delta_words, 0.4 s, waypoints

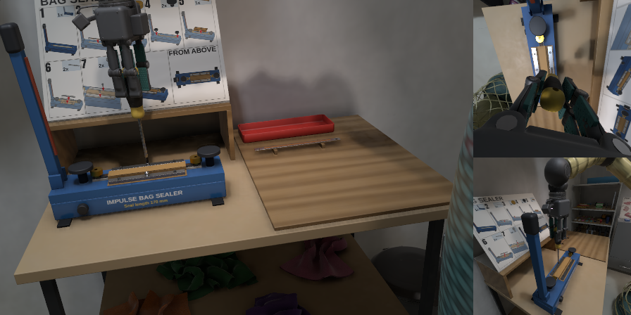R -217 196 842, 2 100 2, 22 -2 97, 31. Base. Camera 435, -3 40 92, 100 7 0

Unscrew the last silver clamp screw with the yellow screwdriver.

R down 4 tipnear 1 ccw 51 close 31 B500500500
